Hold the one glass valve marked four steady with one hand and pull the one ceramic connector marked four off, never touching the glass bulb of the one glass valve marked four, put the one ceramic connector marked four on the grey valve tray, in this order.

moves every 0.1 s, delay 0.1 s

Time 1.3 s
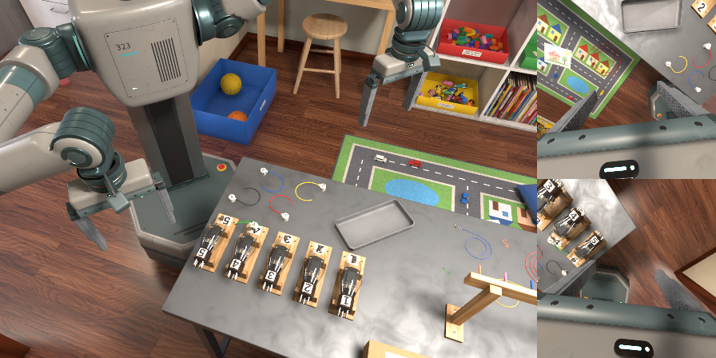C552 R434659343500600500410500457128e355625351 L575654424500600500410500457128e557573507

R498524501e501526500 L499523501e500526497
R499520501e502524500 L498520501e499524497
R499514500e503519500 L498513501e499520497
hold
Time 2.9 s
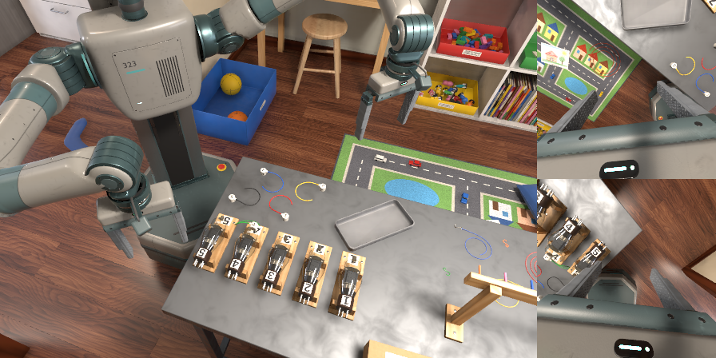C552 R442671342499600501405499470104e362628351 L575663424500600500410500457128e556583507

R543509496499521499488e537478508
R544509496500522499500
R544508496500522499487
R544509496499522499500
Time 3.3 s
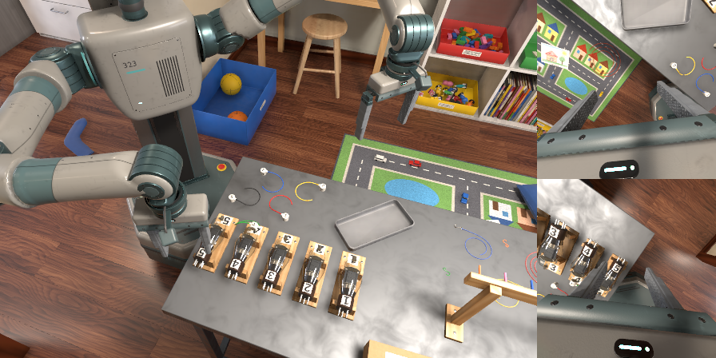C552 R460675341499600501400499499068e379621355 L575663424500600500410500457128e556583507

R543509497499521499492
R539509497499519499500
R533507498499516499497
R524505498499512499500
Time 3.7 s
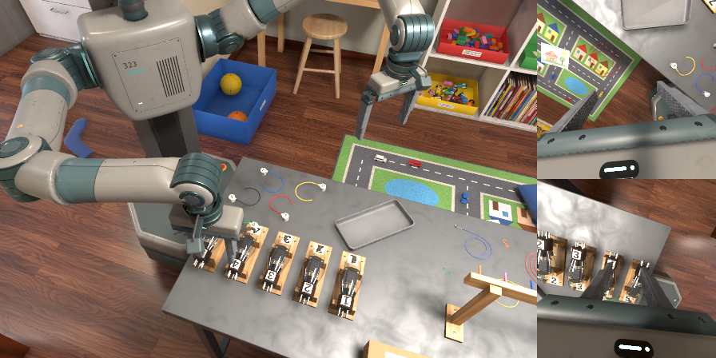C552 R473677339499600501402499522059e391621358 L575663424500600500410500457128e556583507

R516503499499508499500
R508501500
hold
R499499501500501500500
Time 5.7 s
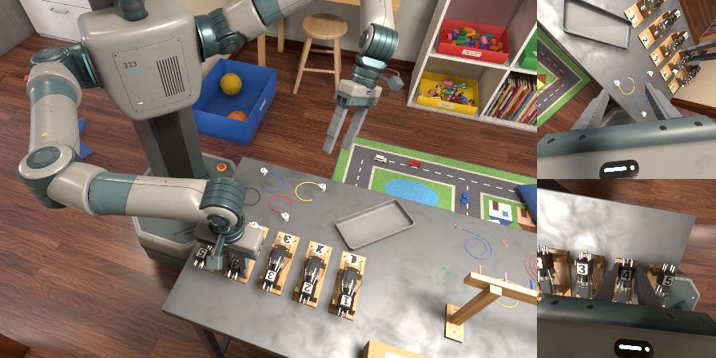C552 R481692339500600500406500533034e398629359 L541667407471585456434448445078e563597522

R499485501502500499500 L460501481485490513500
R499483501504500498490 L461501481485491514491
R499485501507500497500 L460501481485491514500
R499490501509500497500 L461502481485490513492
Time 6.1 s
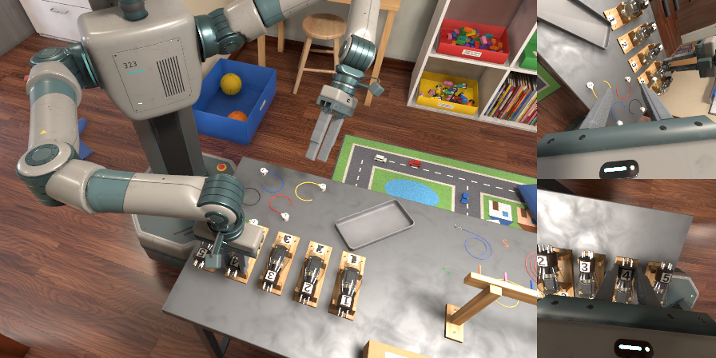C552 R481688339501600502406500533034e398628359 L528668401465572440448432448061e564600523

R499494501510500496500 L460501482485490513500
R498496501510500496500 L460500482485491513492
R498496501509500496500 L460500483485491514500e482459449
R499496501509500496500 L460500482485491513491e482465437
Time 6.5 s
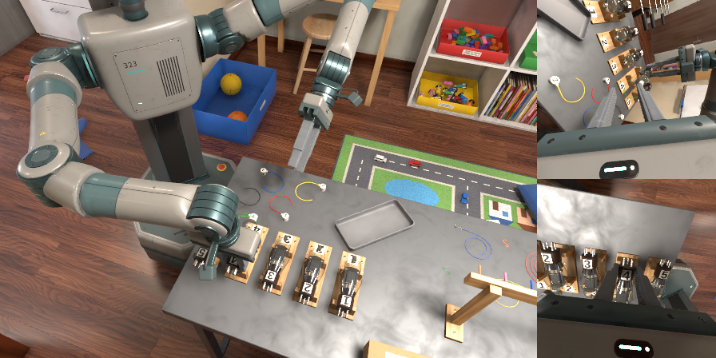C552 R481685339506599515406500533034e398629359 L513669393463551423469415458045e560590513

R499497501508500497500 L461501480485490513500e487483430
R499497501506500498500 L463503477486490512500e493504428
L469506471489492509500e500521435
L475507468493495506500e500525444
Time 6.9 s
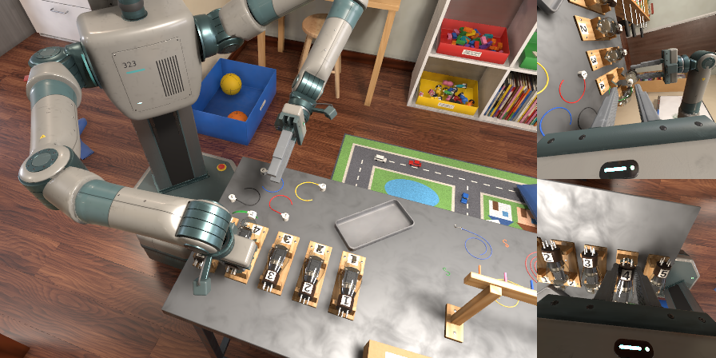C552 R481684339509597524406500533034e399631359 L500670385466532411487405471036e557587489

L482506472496498503500
L488503480
L494501489
L497499496
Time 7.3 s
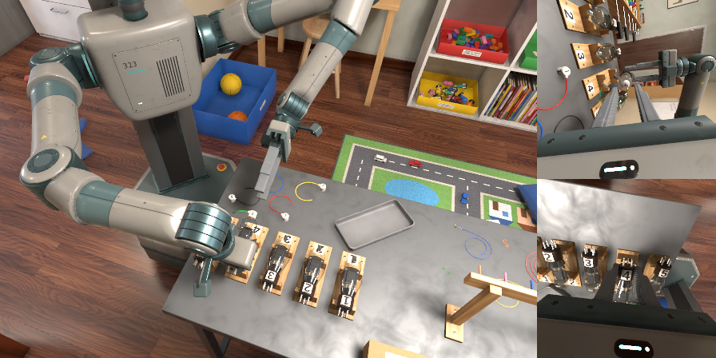C552 R481684339509597524406500533034e398631359 L494673376468526409491404475036e556591477

hold
R499499501
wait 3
R498498501 L498498501
hold
hold
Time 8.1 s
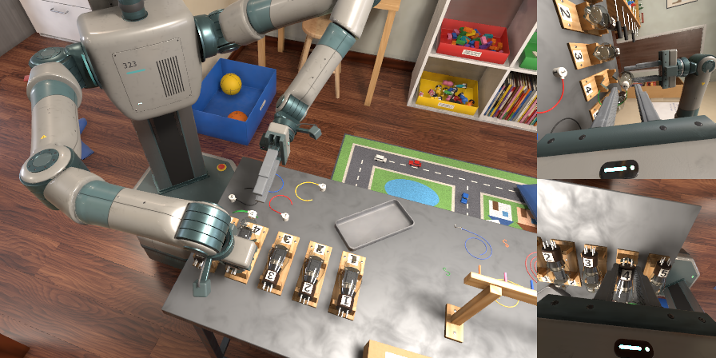C552 R481684339509597524406500533034e398630359 L494672375468526409491403475036e556591477

R498498501
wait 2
L497500498
L496501494500500500497
L493504487e500511485
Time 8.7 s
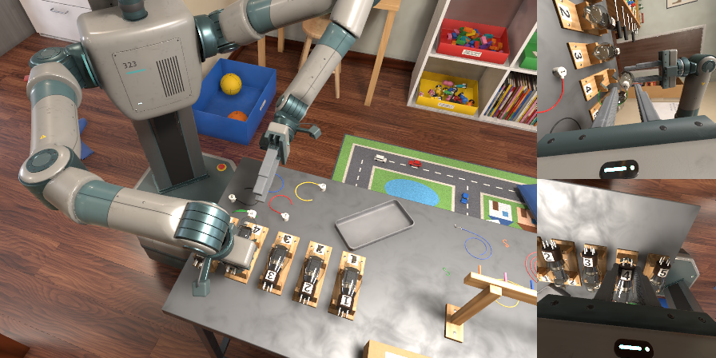C552 R481684339509597524406500533034e398630359 L494672375468526409491403476036e555591476

R498499501501500500500 L492506482499500500500e502518482
L491507482e501517481
L492505484e498511482
L493503488
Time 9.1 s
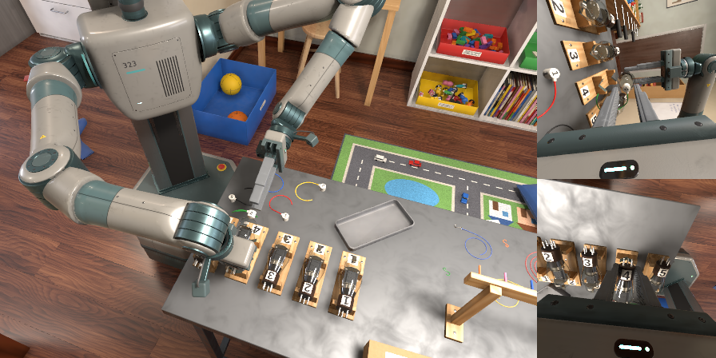C552 R481684339509597525406500533034e398631359 L491675369468525409491403476033e555596470

L495501491
L497500495
hold
R499499501
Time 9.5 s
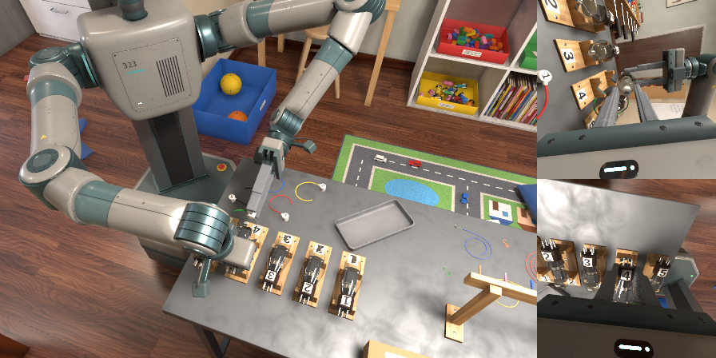C552 R481684339509597525406500533034e398630359 L490676366468525409492403476033e554597467

L499499501500500500476
hold
hold
hold
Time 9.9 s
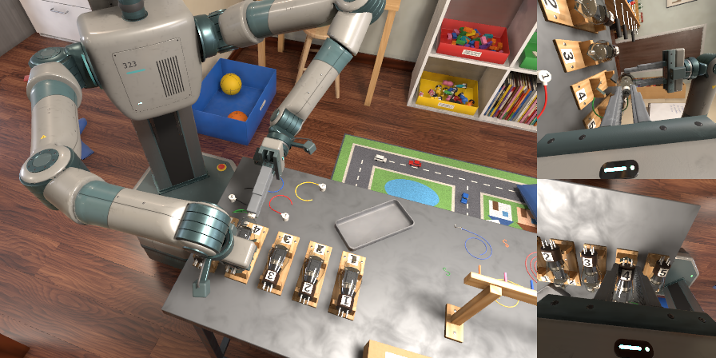C552 R481684339509597525406500533034e398630359 L490676366468525409492403476017e554597467

hold
L499498503
L500498505
L501497507
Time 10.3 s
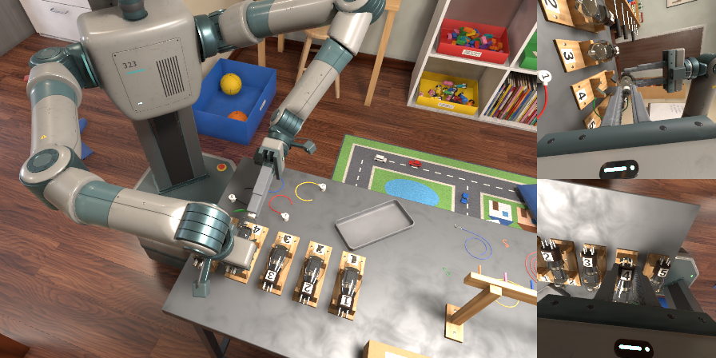C552 R481684339509597525406500533034e399630359 L490676366468525409492403476017e554597467

L502497510
L504495515
L505494520
L506493520
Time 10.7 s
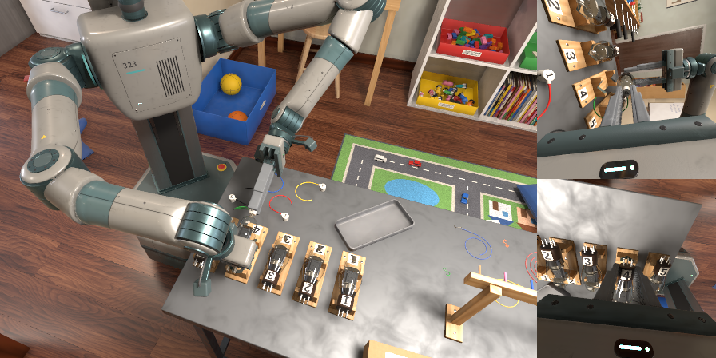C552 R481684339509596525406500533034e399631359 L491675368468525409492403476017e555596470

L504494517
L502496511
hold
hold
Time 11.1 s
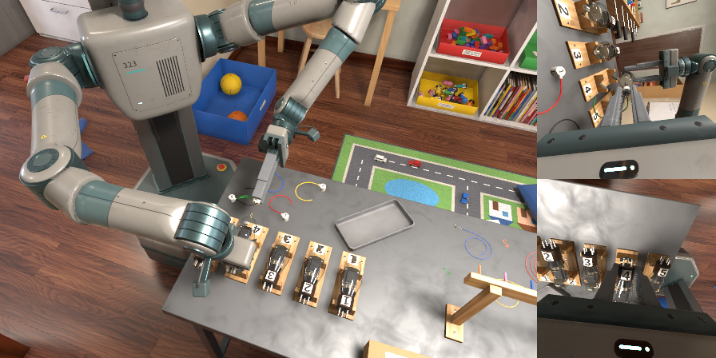C552 R481684339509597525406500533034e398631359 L493673375468525409492403476017e558595478

hold
hold
R499499501498500500500 L501495500500500498500
R499500501496500501500 L504491500501501496500
R498501500492500502500 L508483500502504493500
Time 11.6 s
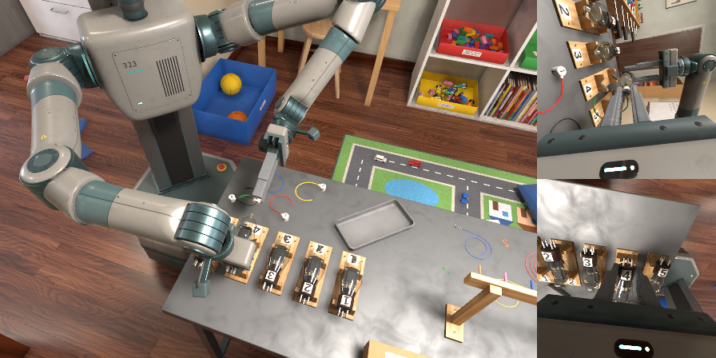C552 R481684339508597523406500533034e398630359 L494673375468526409491403476017e557594478

R498502500489500503500 L512477500504506490500
R499503500488500504500 L517472499505508486500
R499504501487500505500 L520472499506509484500
R499509500489500504500 L522475499506510482500
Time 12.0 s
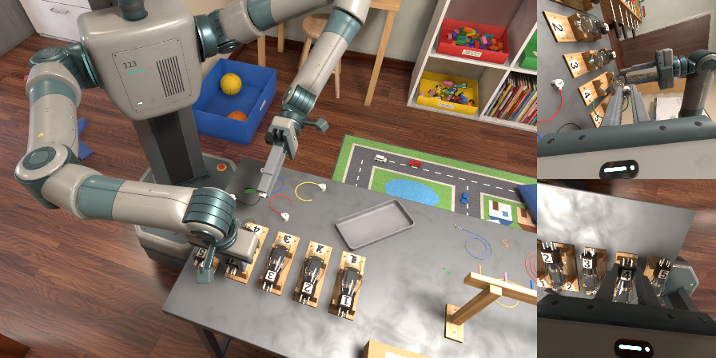C552 R481686339504599511406500533034e398628359 L498665374465534413476407473017e555584489

R499513500491500503500 L523480499506510482500
R499515500495500502500 L523486499506510482500
R499513500 L524492499506509482500
R499507501499500500500 L524497499506509481500
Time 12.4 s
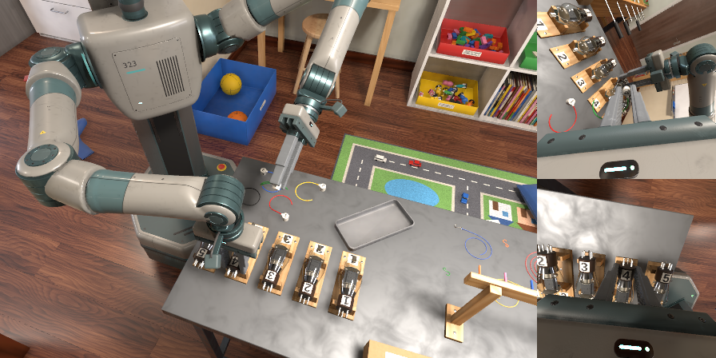C552 R481690339500600501406500533034e398629359 L507659374463548421453417471017e557584498

R498503501499500500518 L524500499506510481500
R498500501 L524501499506510481500
R498499501 L525501500506510482500
R499494501 L525502500506510482500
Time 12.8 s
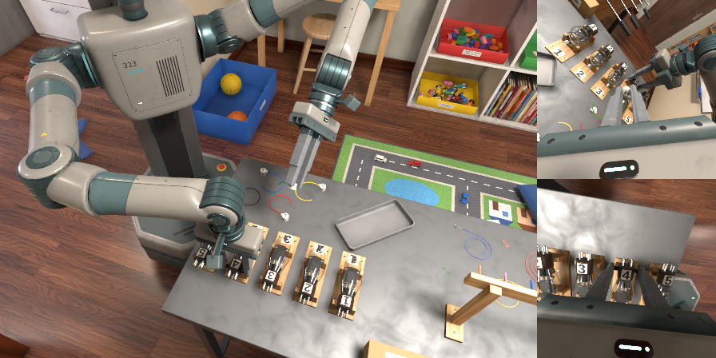C552 R481692339500600500406500533052e398629359 L516659373467562429432432472017e560589499

R499487500 L524502500506510482500
R499477500 L524502499506510482500
R498467500500500499504 L525501499506510482500
R499456501 L525501499506510482500
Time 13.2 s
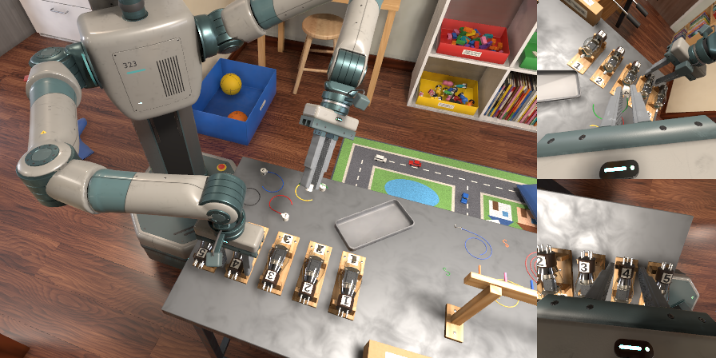C552 R481687339500600500406500533052e398626360 L526660373473574438416451478017e559589496

R498449501500500500503 L526501500506509481500
R499448501 L526503499506509481500
R499453501 L526504499506509481500
R498464501 L526507499506510482500
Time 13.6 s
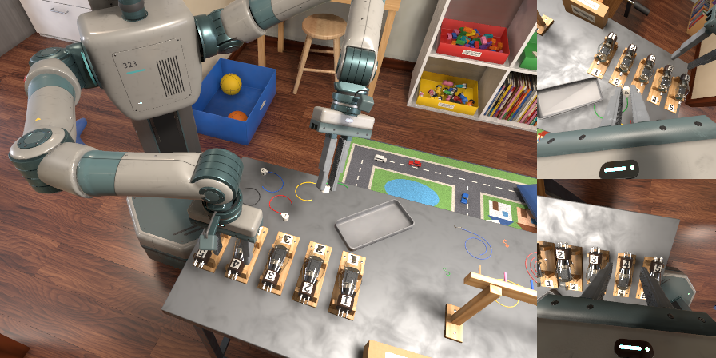C552 R481670339501600500406501533059e400616362 L535661372484583446405472486017e557586491

R498476501 L526510499506510481500
R498487501 L526513499506510481500
L526515498506510481500
L526518499506510482500
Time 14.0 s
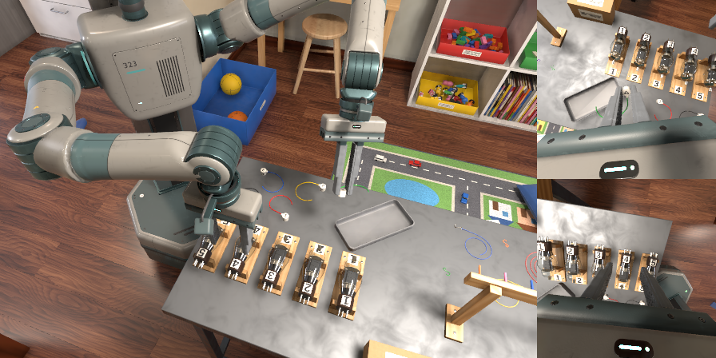C552 R481662339500600500406500533059e401613364 L545665372497589454400495497017e554585485

L527520499506510482500
L527521499506510481500e499508481
L527520499505510481500
L524519499505509483500
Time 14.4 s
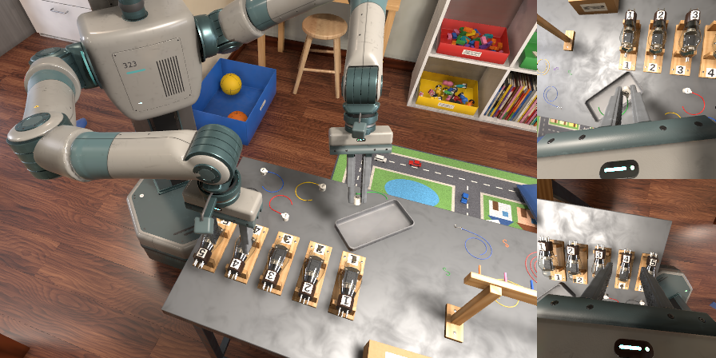C552 R481662339500600500406500533059e401613364 L555673371511591461402517511017e553586479

L521515498504507486500e499509485
L515511499503505489500e502512488
L510507500502503493500e504512493
L504503501501502496500e503508495
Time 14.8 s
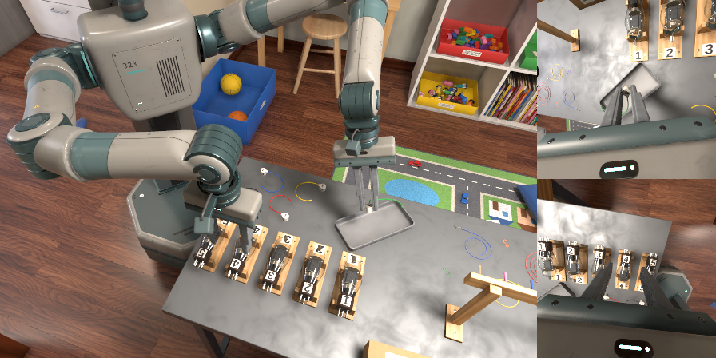C552 R481662339500600500406500534059e401613364 L562678371523590464407532520017e554589476

hold
hold
hold
hold
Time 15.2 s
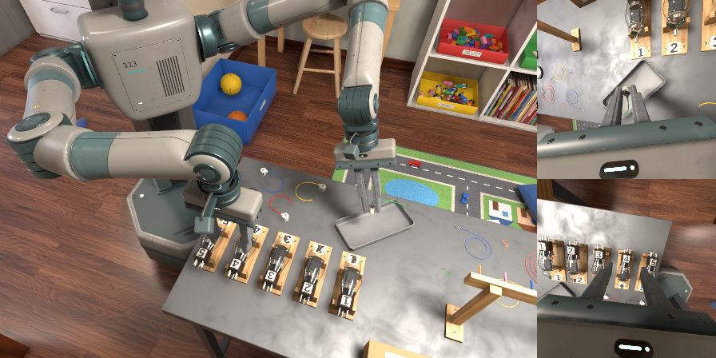C552 R481662339500600500406500533059e401613364 L563679371525590464408534521017e554589475

hold
hold
hold
hold
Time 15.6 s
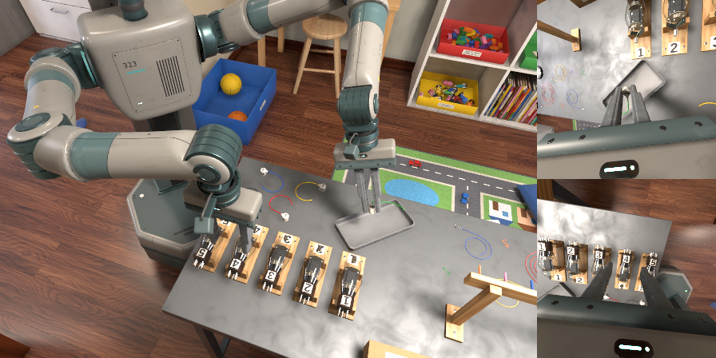C552 R481662339500600500406500533059e401613364 L563679371524590464408533521017e554589475

hold
hold
hold
hold
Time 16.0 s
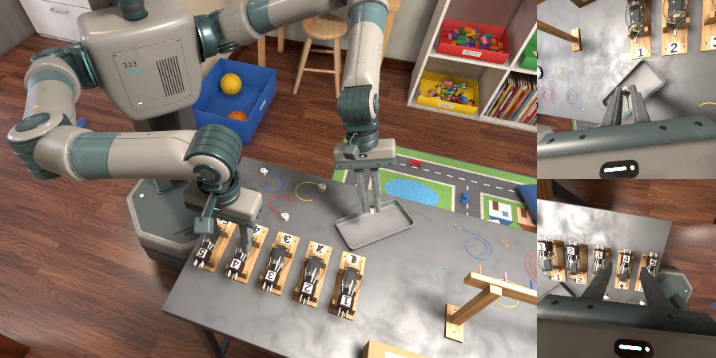C552 R481662339500600500406500533059e401613364 L563679371524590464408533521017e554589475

hold
L499502500502500501500
L499507500503500502500
L498514500506500504500
L498520501509500506500
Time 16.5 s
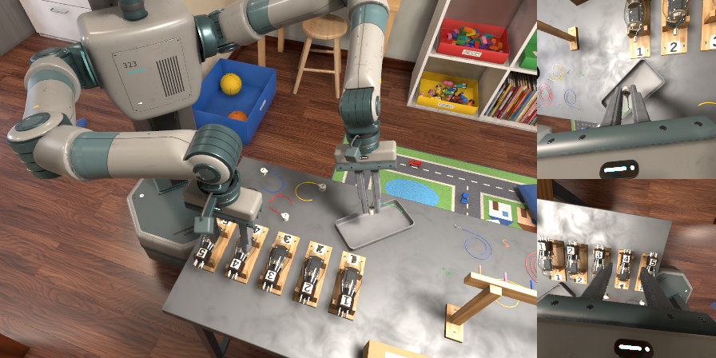C552 R481662339500600500406500533059e401613364 L563681371523591466408531522017e554590474

L499523501511500507500
L499525501512500508500
L498525501511501507500
L498525501510501507500
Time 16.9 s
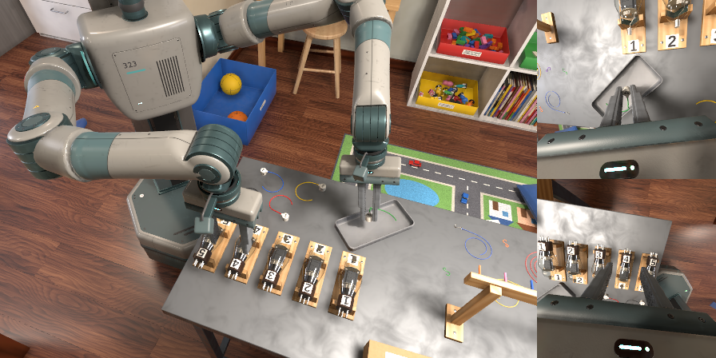C552 R481662339500600500406500533059e401613364 L563691371513597481405518526017e554597465

L499522500507500505500
L500519500505500503500
L500515499
L499511499
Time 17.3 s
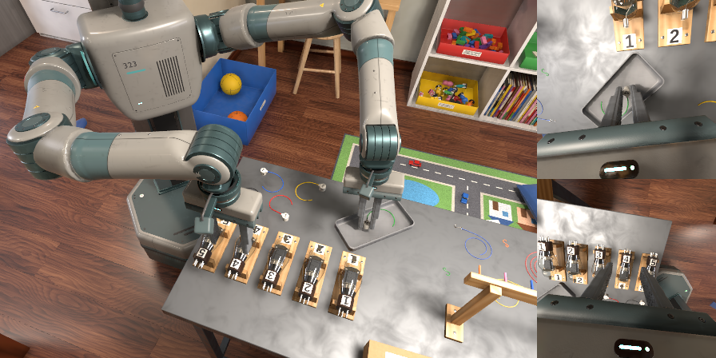C552 R481662339500600500406500533059e401613364 L563698371508599488405511528017e553603460

L499506500
L499502500
hold
hold
L499501501500499500513
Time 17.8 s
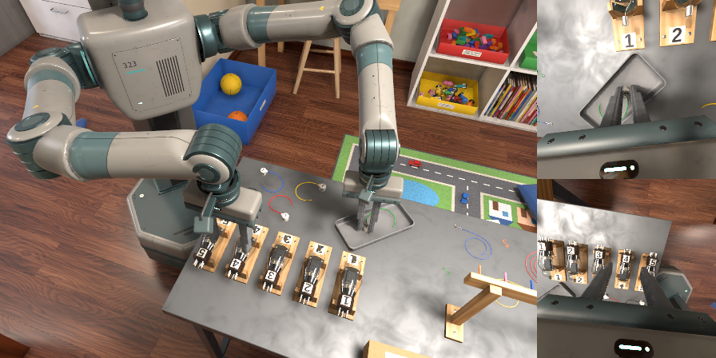C552 R481662339500600500406500533059e401613364 L563700370508599488405512528017e553604459

hold
L498497501
L498489502500500500504
L497476503
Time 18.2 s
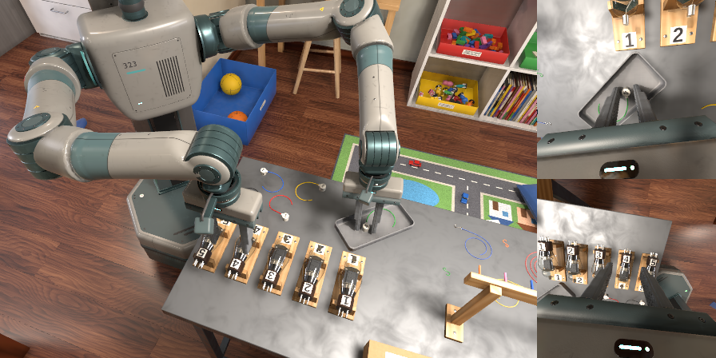C552 R481662339500600500406500533059e401613364 L563700370508599488404511527034e553603459

L496465505499500500513
L495453506
L494447507500500500510
L494448507
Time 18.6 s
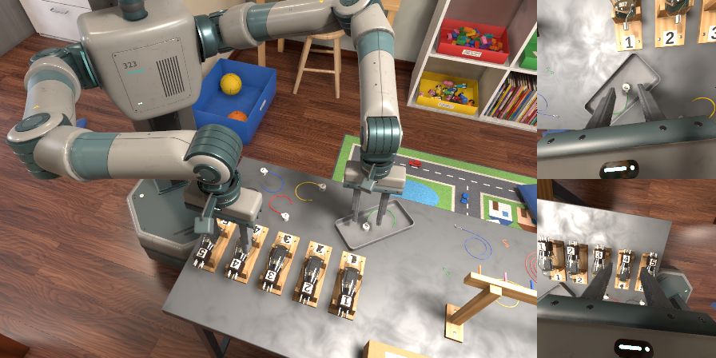C552 R481662339500600500406500533059e401613364 L562687372508599487404512527057e553596464

L494454506501500500503
L496466505
L497477503
L498488502
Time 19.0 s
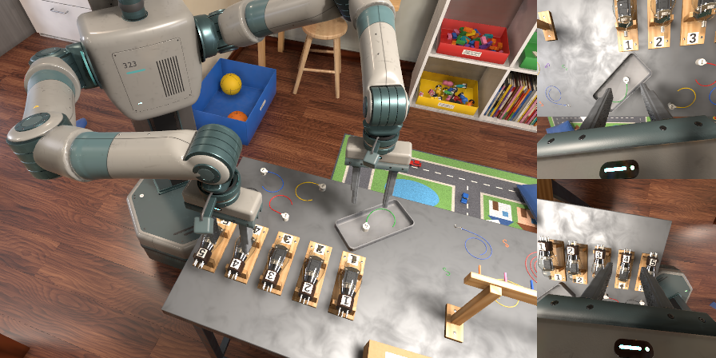C552 R481662339500600500406500533059e401613364 L561673374508599488404511527060e551591467

hold
hold
hold
hold
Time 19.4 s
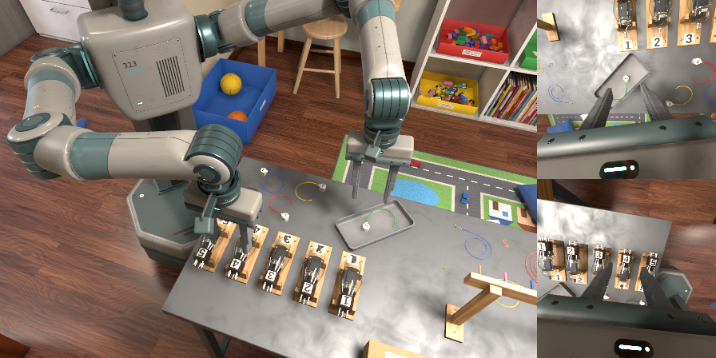C552 R481662339500600500406500533059e401613364 L561671374508599488404511527060e551590467

hold
hold
hold
hold
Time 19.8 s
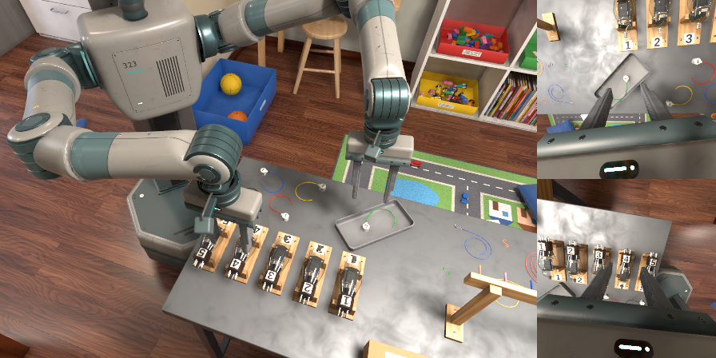C552 R481662339500600500406500533059e401613364 L561671374508599488404511527060e551590467

hold
hold
hold
hold
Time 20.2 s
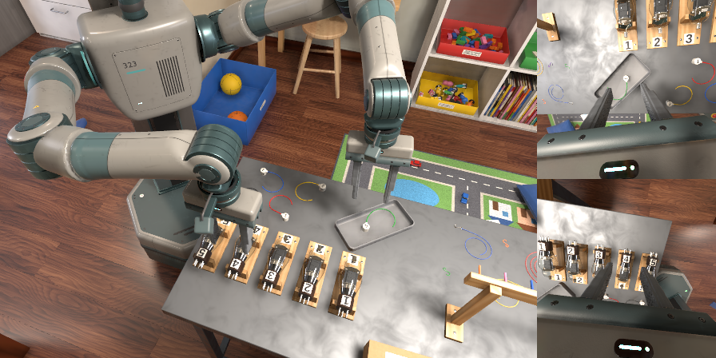C552 R481662339500600500406500533059e401613364 L561671374508599488404511527060e551590467

done
